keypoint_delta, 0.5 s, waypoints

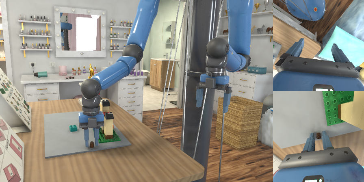R -171 395 854, 0 100 1, 96 0 29, 27. L 298 230 846, 0 100 0, 77 0 -64, 94. Base. Camera 424, 1 20 98, 100 -3 0

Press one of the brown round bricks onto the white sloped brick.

R501500500525501508473501492 L500501500 B500500500
